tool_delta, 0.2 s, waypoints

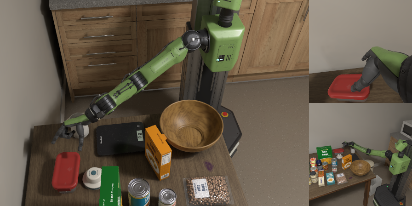R -325 1108 819, -26 69 -68, -97 -20 16, 63, tips 15 -6 124, 15 102 125, 6 43 74, -10 40 66. Camera 1255, 1 72 69, 100 -2 0

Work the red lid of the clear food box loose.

R485491499494510499497t500501500i500497501m500500500r500500500
